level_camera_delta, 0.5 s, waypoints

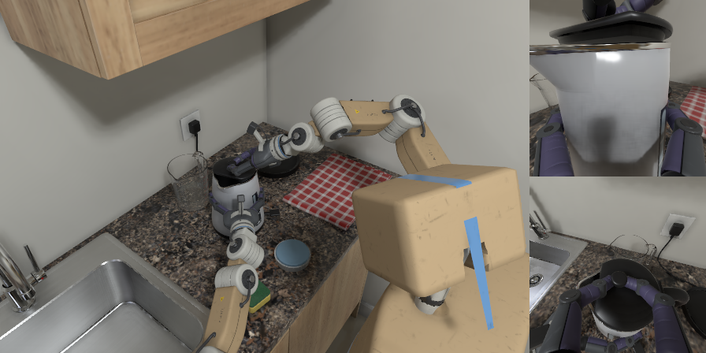R -91 605 810, -77 56 31, 37 -1 93, 10, tips 0 -12 144, 0 15 144. L -86 710 816, -14 9 99, 99 0 14, 125, tips 0 67 146, 0 -74 145. Camera 829, -1 62 78, 100 1 0

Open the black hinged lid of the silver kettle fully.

R502490502484499505490t500527484i500459473 L500500500500500500485t500456500i500565503
